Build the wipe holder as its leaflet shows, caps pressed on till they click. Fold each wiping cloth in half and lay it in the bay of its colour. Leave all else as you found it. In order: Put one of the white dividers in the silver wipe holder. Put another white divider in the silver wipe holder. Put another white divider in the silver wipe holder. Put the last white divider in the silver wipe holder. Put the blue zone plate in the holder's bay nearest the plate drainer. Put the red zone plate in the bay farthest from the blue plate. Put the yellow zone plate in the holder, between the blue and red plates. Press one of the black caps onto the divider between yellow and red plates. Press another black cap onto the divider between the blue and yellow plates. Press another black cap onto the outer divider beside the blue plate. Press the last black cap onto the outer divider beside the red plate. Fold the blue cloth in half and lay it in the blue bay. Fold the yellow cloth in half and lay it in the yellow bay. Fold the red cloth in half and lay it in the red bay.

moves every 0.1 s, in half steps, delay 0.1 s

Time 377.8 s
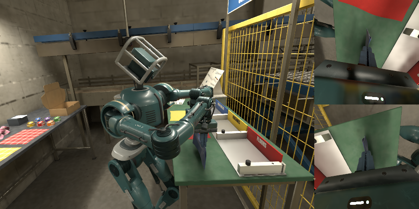C517 R552613425500600499400500502002e505571367 L552613466499600500600501499002e587573531

R500462503e497452503 L501460499
R500464503 L500464500e497468500
R500466500 L500466500e496460504
R500472500 L500470500
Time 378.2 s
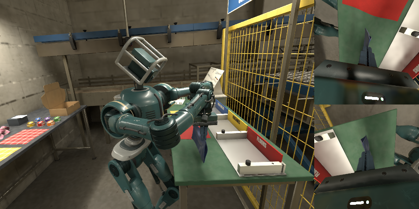C517 R553605426500600499400500502002e505562368 L552604466499600500600501499002e586565531

R500478500 L500478500
R500488500 L501488499
R500496500
hold
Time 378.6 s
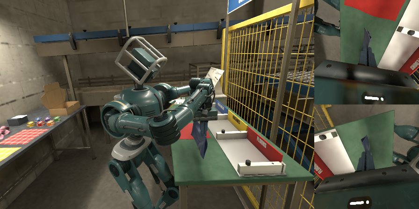C517 R552600426500600499400500502002e505560369 L552599466499600500600501499002e586561531

hold
hold
hold
hold
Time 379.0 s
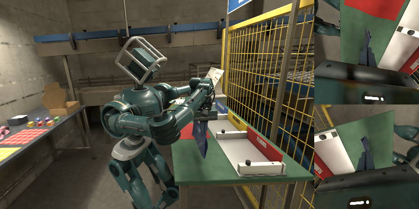C517 R552600426500600499400500502002e505560369 L552599466499600500600501499002e586561531

hold
B499502502
B498506504
B498509505
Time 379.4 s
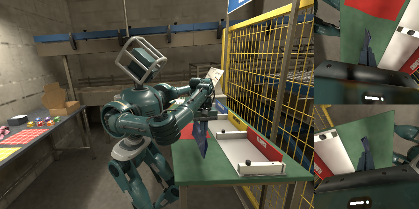C517 R553600426500600499400500502002e505560369 L552599466500600500600501499002e586561532

B497511507
B496514509
B495517511
B495519513
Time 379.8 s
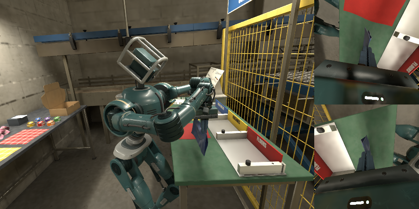C517 R555600433500600500400500500002e509560375 L553599473499600501600500501002e586561539

B494521514
B493524515
L499500501 B492526517
B492528519
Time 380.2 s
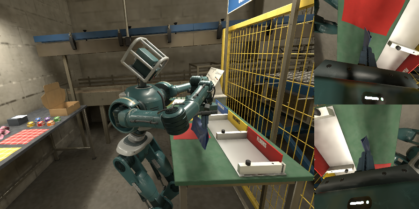C517 R559600446500600499400500495002e515560386 L556599486499600500600501505002e586561554

B492530520
B491532521
B490534522
B489535523
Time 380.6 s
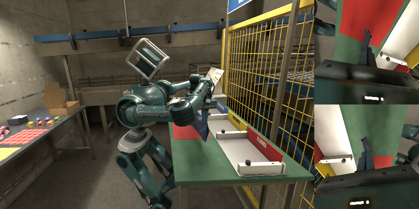C517 R565600465500600499401500489002e525560402 L559599505499600500599501511002e584561574

B489536523
B489537524
B489537525
B489537525
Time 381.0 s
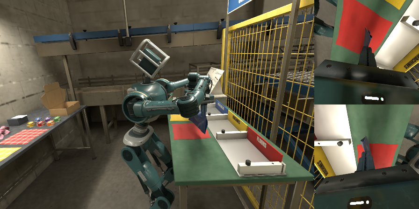C517 R569600489500600499402500482002e534560423 L561599528499600500598501519002e581561599

B489538525
B489539525
B489539525
B489538525
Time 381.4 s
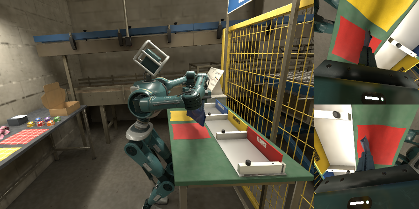C517 R573600514500600499403500474002e542560445 L561599552499600500596501526002e575561624

B489537525
B489536524
B489535523
B490534522
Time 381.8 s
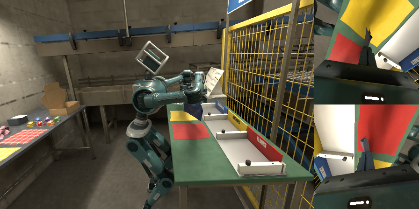C517 R574600539500600499406500467002e549560468 L559599576499600500594501534002e568561649

B490533522
B491531521
B491530519
B492528518
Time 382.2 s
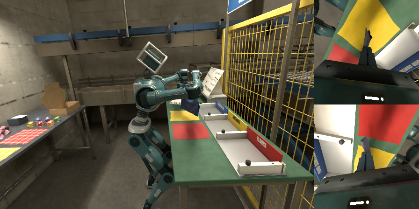C517 R573600561500600499408500461002e553560489 L556599597499600500592501540002e560561670

B493525517
B494523515
B494521513
B495518512
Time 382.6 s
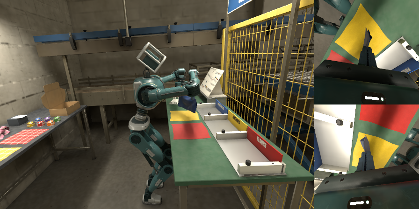C517 R572600577500600499410500456002e555560505 L552599613499600500589501545002e553561686

B495515510
B496513508
B497510507
B498507505
